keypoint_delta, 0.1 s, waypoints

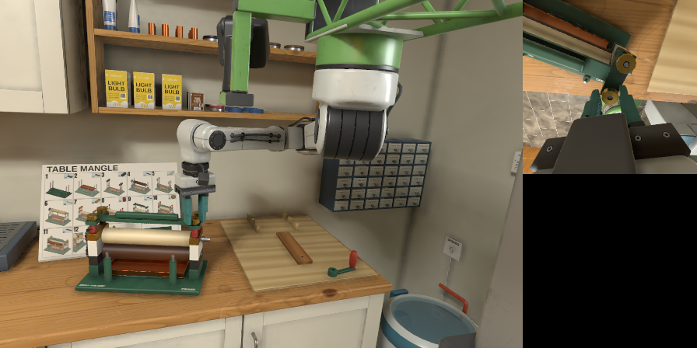R -158 329 824, 0 100 0, 83 0 56, 31. Base. Camera 1423, 1 23 97, 100 -6 0

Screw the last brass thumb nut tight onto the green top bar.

R499500501530500477472500519 B500500500
